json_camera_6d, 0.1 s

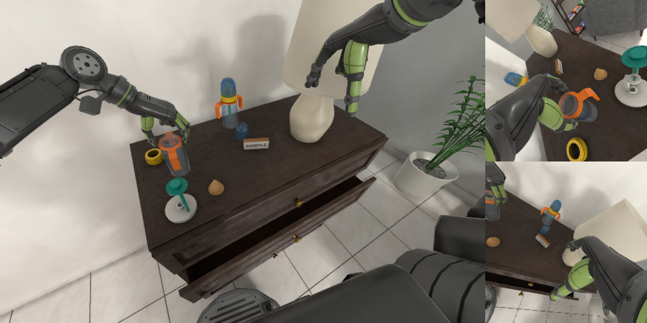R 165 -128 343, 0 69 73, -30 -69 65, 96, tips 15 -12 123, 23 106 124, 6 106 125, -10 40 66, -21 39 60. L -202 -59 504, 0 68 73, -95 22 -20, 57, tips 15 -10 124, 24 -82 125, 6 -81 125, -10 -43 56, -22 -42 51. Base. Camera 456, 0 -68 -73
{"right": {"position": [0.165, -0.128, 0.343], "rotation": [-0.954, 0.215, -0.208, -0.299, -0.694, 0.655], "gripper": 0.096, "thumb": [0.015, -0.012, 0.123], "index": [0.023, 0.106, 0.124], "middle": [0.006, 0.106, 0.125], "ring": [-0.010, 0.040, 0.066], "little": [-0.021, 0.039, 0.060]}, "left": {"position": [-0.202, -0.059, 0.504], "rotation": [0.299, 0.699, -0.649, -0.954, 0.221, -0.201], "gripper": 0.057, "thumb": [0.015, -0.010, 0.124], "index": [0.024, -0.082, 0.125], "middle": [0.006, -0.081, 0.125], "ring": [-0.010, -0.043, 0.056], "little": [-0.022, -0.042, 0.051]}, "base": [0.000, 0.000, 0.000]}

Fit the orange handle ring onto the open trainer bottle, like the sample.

{"right": {"position": [0.165, -0.128, 0.343], "rotation": [-0.954, 0.215, -0.208, -0.299, -0.695, 0.654], "gripper": 0.096, "thumb": [0.015, -0.012, 0.123], "index": [0.023, 0.106, 0.124], "middle": [0.005, 0.106, 0.125], "ring": [-0.010, 0.040, 0.066], "little": [-0.020, 0.038, 0.060]}, "left": {"position": [-0.202, -0.055, 0.506], "rotation": [0.301, 0.698, -0.649, -0.954, 0.221, -0.204], "gripper": 0.042, "thumb": [0.016, -0.028, 0.122], "index": [0.022, -0.072, 0.124], "middle": [0.007, -0.073, 0.124], "ring": [-0.010, -0.042, 0.056], "little": [-0.021, -0.042, 0.051]}, "base": [0.000, 0.000, 0.000]}
